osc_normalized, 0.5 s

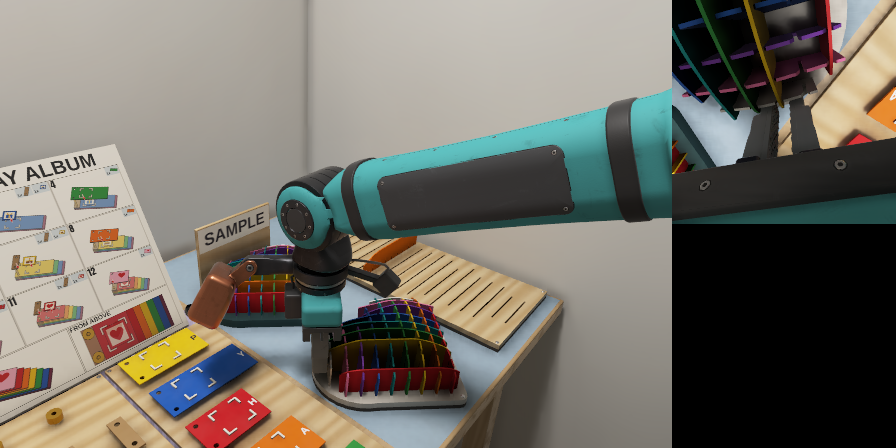R 421 442 23, 0 0 -100, -100 -4 0, 12. Base. Camera -108 450 482, 90 -4 -44, -3 -100 3

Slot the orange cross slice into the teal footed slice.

[0.084, -0.010, 0.395, -0.001, 0.000, 0.083, 0.78, 0.000, 0.000, 0.000]
